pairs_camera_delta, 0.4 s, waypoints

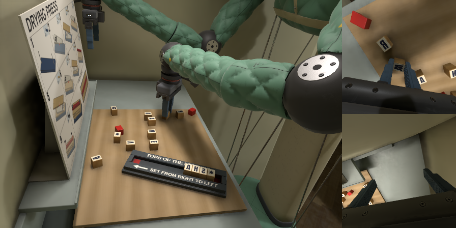R -305 -285 946, -11 85 51, -9 -52 85, 110. L -15 -9 880, -11 85 51, -40 43 -81, 25. Camera 487, 11 -85 -51

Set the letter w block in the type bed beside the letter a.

R: position x=+0 y=+0 z=+0 rotation rx=-0.1 ry=+0.0 rz=+0.1 | L: position x=+6 y=-29 z=-31 rotation rx=+1.0 ry=-6.8 rz=-4.0 grip=-24
